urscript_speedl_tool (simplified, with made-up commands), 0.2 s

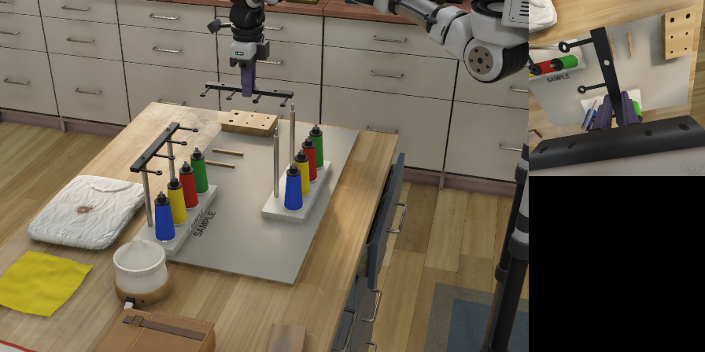R -42 671 1467, 0 100 1, 29 0 96, 17. Base. Camera 897, -1 52 85, 100 1 0

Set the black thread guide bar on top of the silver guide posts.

speedl(in_tool([-0.053, -0.025, -0.009, 0.00, 0.01, -0.71]), a=5)
rq_move(254)
set_base([0.000, 0.000, 0.00])
